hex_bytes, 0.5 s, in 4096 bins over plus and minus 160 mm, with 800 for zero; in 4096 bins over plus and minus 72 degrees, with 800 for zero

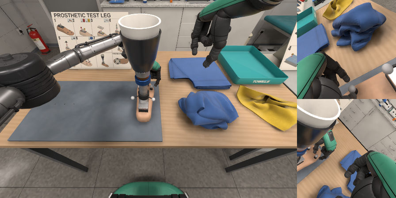R 130 161 270, 0 100 -1, -26 1 97, 24, tips 15 20 124, 15 74 125, 6 44 74, -10 40 66, -22 39 59. L 15 393 415, 1 98 -21, -100 1 1, 12, tips 15 -28 124, 15 -66 126, 6 -44 71, -10 -41 63, -22 -40 57. Base. Head 0 42. Camera 1266, 0 77 63, 100 0 0

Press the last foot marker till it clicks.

800800800800800800BE380080080080080080080080080080080080080080080080F8007B27FD807809E477FF7F080080782B80180380481F80180080F80380F81B800800800800800
